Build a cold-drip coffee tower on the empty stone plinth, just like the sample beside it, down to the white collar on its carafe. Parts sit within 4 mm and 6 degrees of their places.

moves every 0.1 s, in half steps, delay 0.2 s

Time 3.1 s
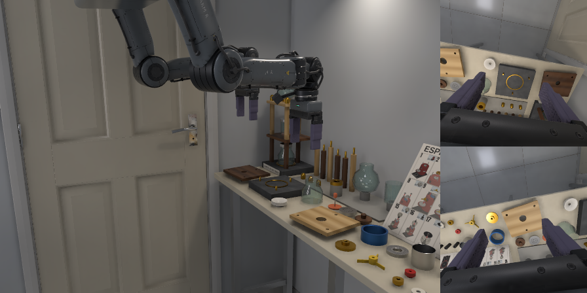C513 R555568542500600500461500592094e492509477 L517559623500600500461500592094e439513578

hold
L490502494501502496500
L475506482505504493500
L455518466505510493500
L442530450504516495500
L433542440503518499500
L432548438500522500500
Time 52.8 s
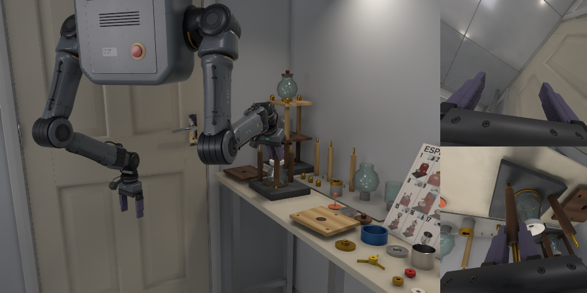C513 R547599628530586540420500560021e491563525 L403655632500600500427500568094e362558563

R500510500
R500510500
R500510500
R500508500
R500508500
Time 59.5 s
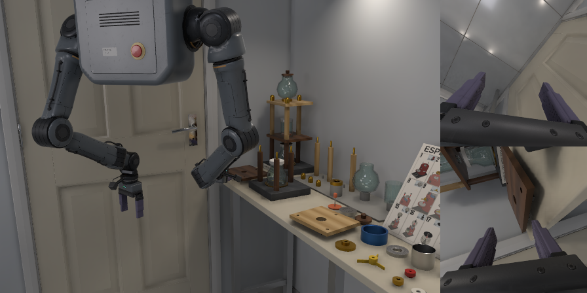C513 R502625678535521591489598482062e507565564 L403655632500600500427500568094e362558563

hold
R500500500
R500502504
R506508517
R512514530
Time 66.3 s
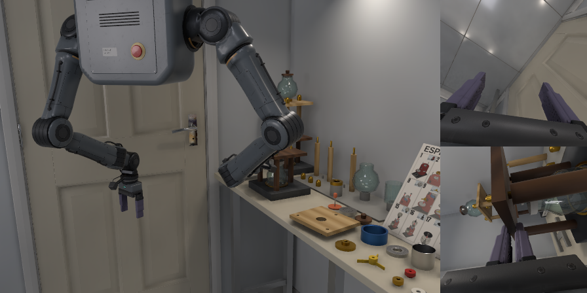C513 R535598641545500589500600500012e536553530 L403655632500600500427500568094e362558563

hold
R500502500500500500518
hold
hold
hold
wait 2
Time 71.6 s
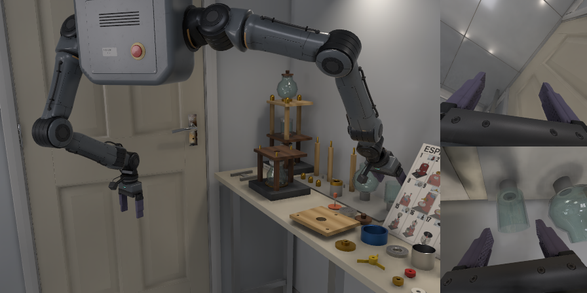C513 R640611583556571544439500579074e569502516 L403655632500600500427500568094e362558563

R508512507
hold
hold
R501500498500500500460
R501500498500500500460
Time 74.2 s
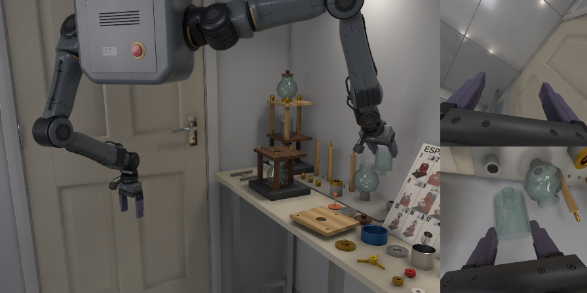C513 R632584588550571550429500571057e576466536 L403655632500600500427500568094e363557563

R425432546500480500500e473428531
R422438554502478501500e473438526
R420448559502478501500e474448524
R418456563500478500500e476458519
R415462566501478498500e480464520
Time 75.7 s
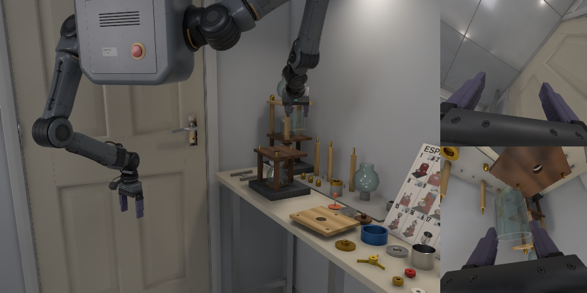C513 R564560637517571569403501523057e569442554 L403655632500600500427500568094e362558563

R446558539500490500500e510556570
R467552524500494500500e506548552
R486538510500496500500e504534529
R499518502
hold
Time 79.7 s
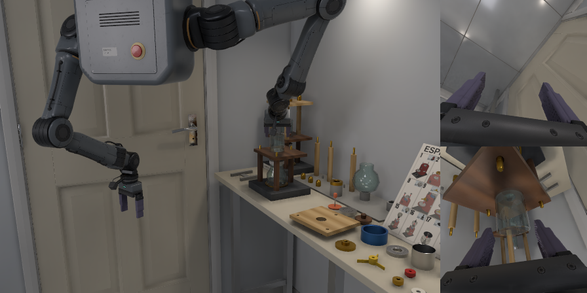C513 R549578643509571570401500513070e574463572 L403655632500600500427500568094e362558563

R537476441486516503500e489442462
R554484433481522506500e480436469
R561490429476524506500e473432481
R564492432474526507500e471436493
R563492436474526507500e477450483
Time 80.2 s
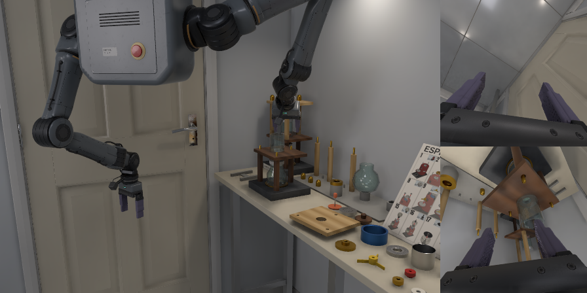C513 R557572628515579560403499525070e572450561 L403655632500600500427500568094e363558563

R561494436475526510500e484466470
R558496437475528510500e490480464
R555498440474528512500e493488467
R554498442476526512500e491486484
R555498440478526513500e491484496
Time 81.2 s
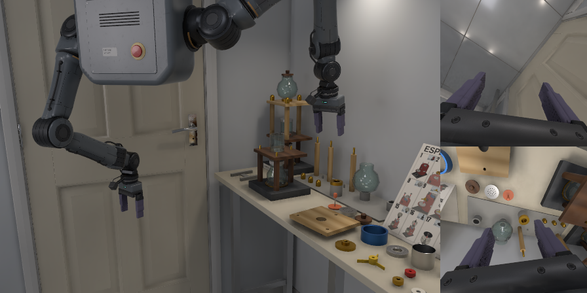C513 R589569593511599512427499569070e566437547 L403655632500600500427500568094e362558563

R549496446487516512500e504508500
R533496463493510508500e503504499
R515498482
R504500495
hold
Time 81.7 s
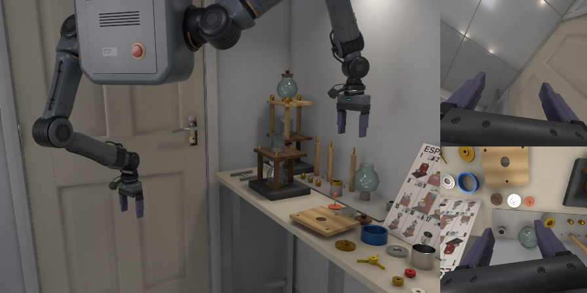C513 R601568579500600500440500580070e567438546 L403655632500600500427500568094e362558563

R502500501
B501501500
B507507501
B517517502
B526526503
B528529504
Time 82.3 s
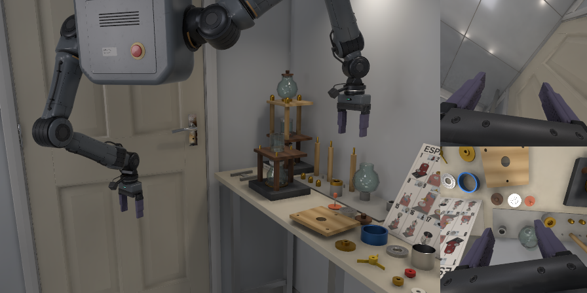C513 R601568581500600500439500579070e566438547 L403655633500600500427500568094e362558564

B522523503
B510511501
hold
hold
hold
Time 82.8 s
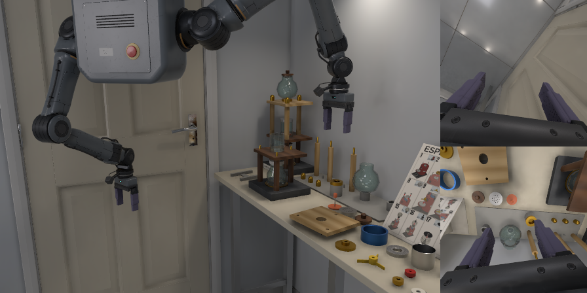C513 R594568598500600500439500579070e560438564 L395655649500600500426500567094e355558579

hold
hold
hold
R500518494500510500500
R501538485500520500460
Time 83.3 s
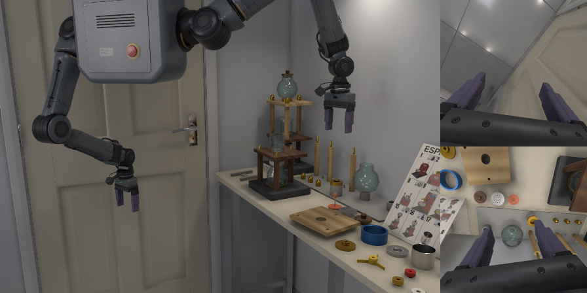C513 R595568597500600500439500579070e560438563 L396655647500600500426500567094e356558578

R504546474500528500460
R506546468500534500460
R506546472500536500464
R507546481500536500500e516540487
R505546493500536500500e517548483
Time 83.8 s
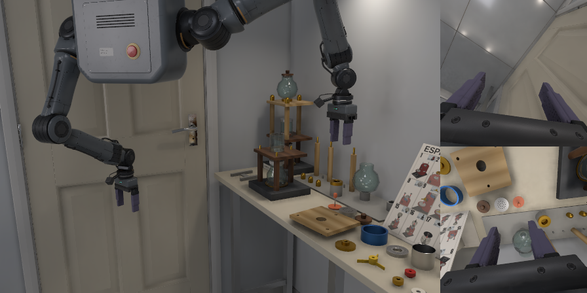C513 R596579591500600500459500591043e564446559 L396655648500600500426500567094e356558578

R503548499500538500500e518566464
R500548504501538498500e515578450
R501548509501536498500e511582455
R501546515500536500500e508592462
R499546519500536500500e501614451
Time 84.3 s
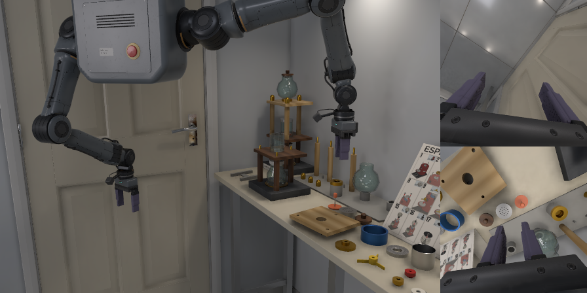C513 R596592590500600500493500600029e568462551 L396655647500600500426500567094e356558578

R494544521500536500500e487640444
R491542524500534500500e477644459
R491550518498532499500e474624484
R494562517500530500500
R495560509500518500500
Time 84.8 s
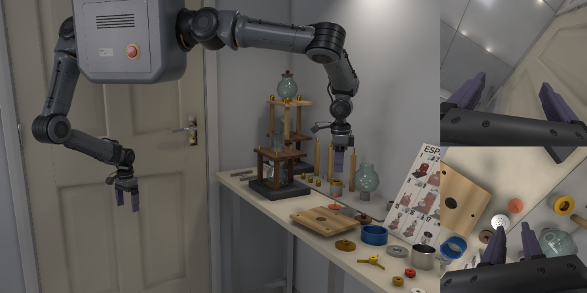C513 R595604595500600500527500596029e567495539 L396655647500600500426500567094e355558578

R497546503
R502524501
hold
hold
hold
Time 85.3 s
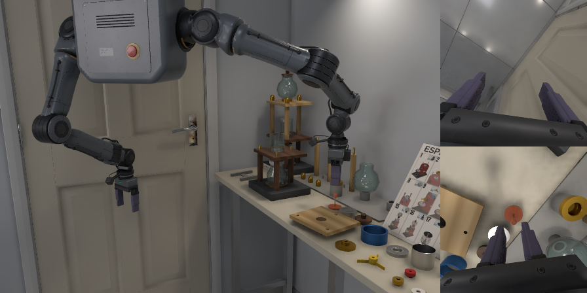C513 R594616597500600500537500593029e562512541 L396655648500600500426500567094e356558578

R501516498500502500500
R501532498
R498542499500500500500
R500544500
R500538500
R500528500
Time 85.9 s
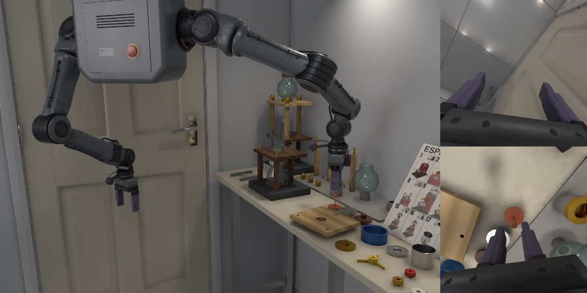C513 R595622597500600500538500593029e561516542 L396655648500600500426500567094e356558578

R500516500
hold
hold
R500500500500500500471
hold
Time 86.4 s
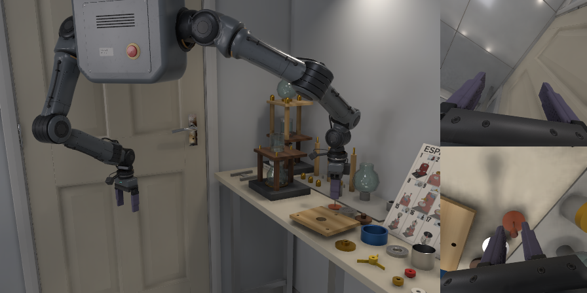C513 R595628597500600500538500593029e559521544 L396655648500600500426500567094e356558578

hold
hold
hold
hold
hold
hold
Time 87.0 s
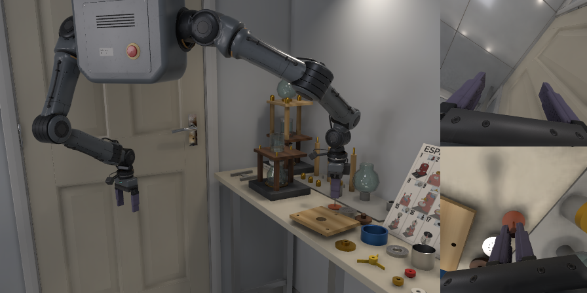C513 R595628597500600500538500593012e559521544 L396655648500600500426500567094e356558578

R500480500500498500500
R499456502500494500500
R495430507500484500500
R486414514500476500500
R478408519500470500500
R472408522499466502500
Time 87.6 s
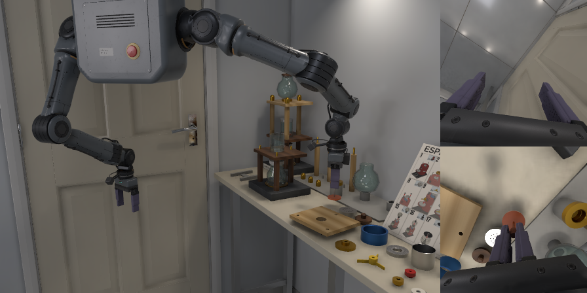C513 R593614598501600500527500596012e563511540 L396655647500600500426500567094e356558578

R472412523499466502500
R470416523499464502500
R468420522500464500500
R466424521500464500500e514404520
R462428520499464502500e507416515 Le501498503
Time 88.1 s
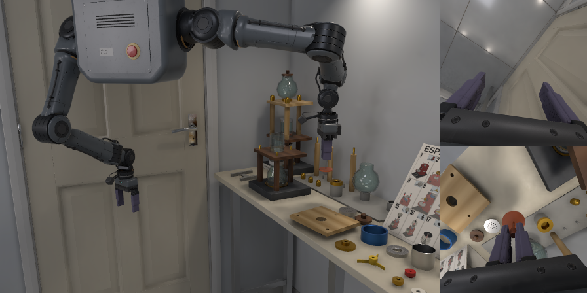C513 R586593604500600500498500600012e567495540 L396655648500600500426500567094e356558578

R460432521501464503500e501434509
R458438527501466503500e499454513
R455444534500466500500e502458524
R451454543500464500500e503456542
R450460554500464500500
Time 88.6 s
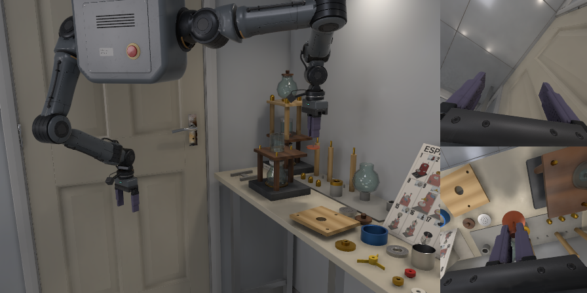C513 R575574610500600500465500594012e569474544 L396655647500600500426500567094e356558578

R447470561499464502500
R445474571499464502500
R444480579500466500500
R445486582502468501500
R449494577502470501500
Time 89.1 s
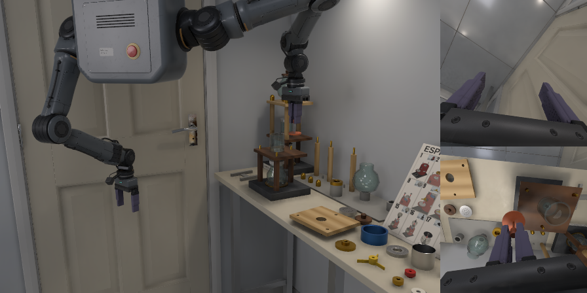C513 R561565627500600499435501576012e569458562 L396655648500600500426500567094e355558578

R455502568502476501500
R469512548500486500500
R484516526500494500500
R494510510
hold
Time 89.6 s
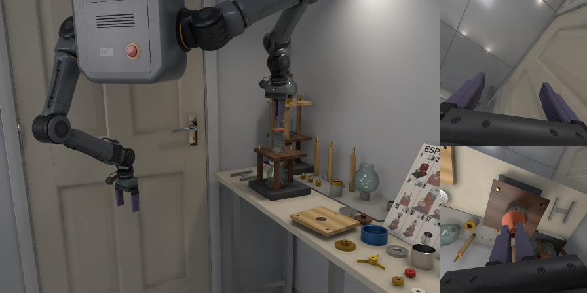C513 R549565644500600499420501560012e564450586 L396655648500600500426500567094e355558578

hold
hold
R500508500
R500514500
R500518500
R502518501
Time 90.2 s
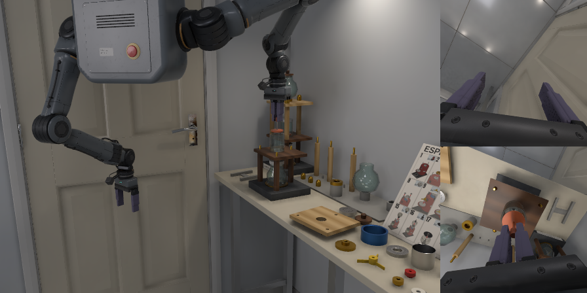C513 R549567645500600500420500560012e563451588 L396655648500600500426500567094e356558578

R500520500
R500522500
R500524500
R500526500
R500528500
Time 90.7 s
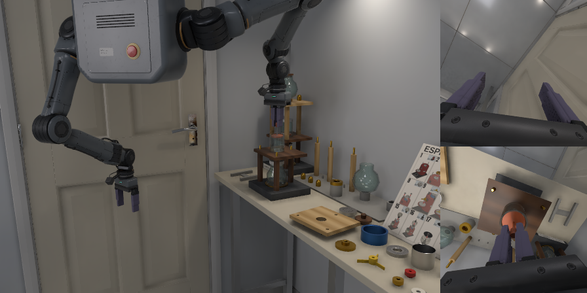C513 R549572645500600500420500560012e564454591 L396655648500600500426500567094e356558578

R500530500
R500530500
R500528500
R500524500
R500518500
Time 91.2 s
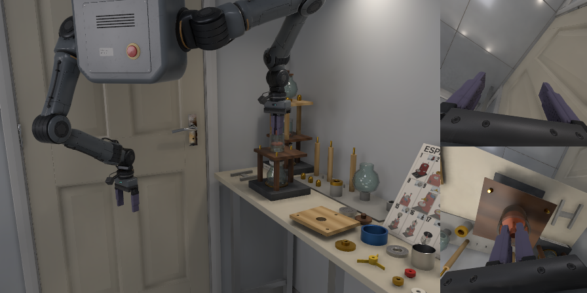C513 R549580645500600500420500560012e564458594 L396655648500600500426500567094e356558578

R500512500
R500508500
hold
hold
hold
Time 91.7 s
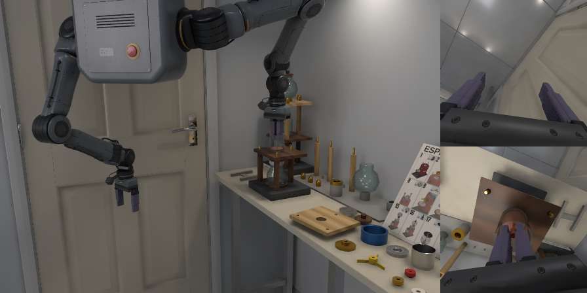C513 R549585645500600500420500560012e564461596 L396655648500600500426500567094e356558578

R500500500500500500510
R500500500500500500507
hold
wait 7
R500478500
R500456500
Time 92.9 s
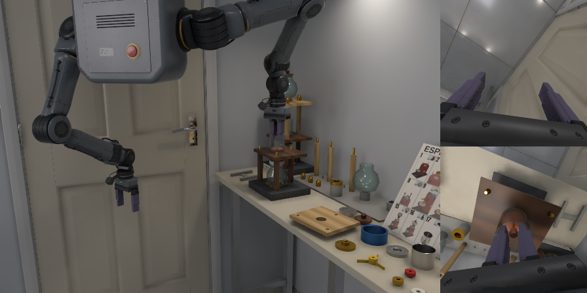C513 R549585645500600500420500560019e564461596 L396655648500600500426500567094e356558578

R502444501
R501444498
R508462490
R516484474
R532506450
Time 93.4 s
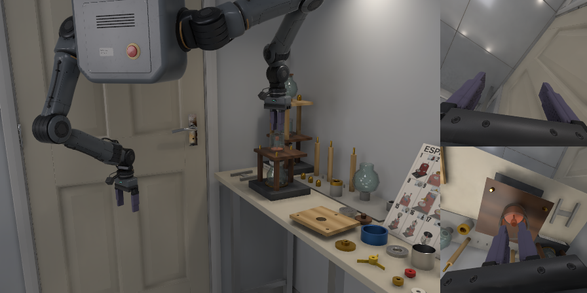C513 R549574645500600500420500560019e564455591 L396655648500600500426500567094e356558578

R545520432
R554530420503502499500
R555534416503502497500
R551534423507504494500
R544530435509506493500
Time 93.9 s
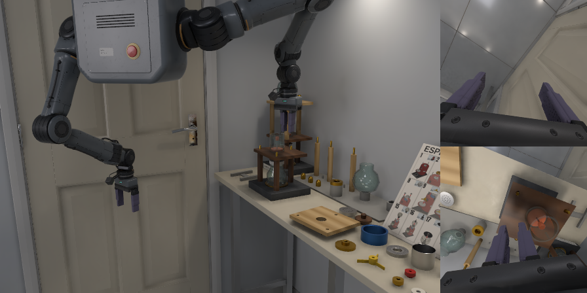C513 R559576631500600501421500561019e568458574 L396655648500600500426500567094e356558578

R540530440509506493540e497536413
R536530445510506491540e490498447
R536528450511508489540e489466479
R538528446511508489540e488458491
R546536434513510488540e489466489
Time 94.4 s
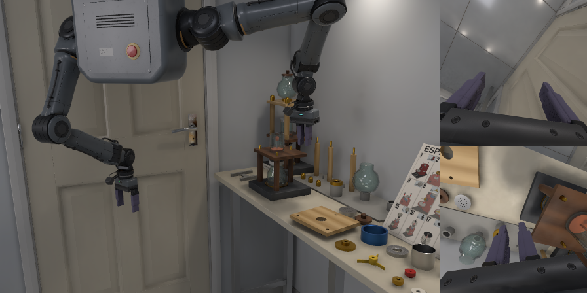C513 R570584613507599509423499564019e569467550 L396655647500600500426500567094e356558578

R551548423516512485539e492484486
R553560424517512483500
R550570431515512482500
R547578439515512482500
R546582442515510484500
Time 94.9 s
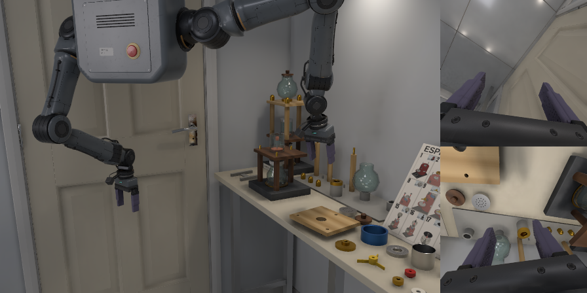C513 R585598593522595522431500572075e567464545 L396655647500600500426500567094e356557578

R545584449512510485500
R542582456512510485500
R532568473509506488500
R522548487505504493500
R512524496
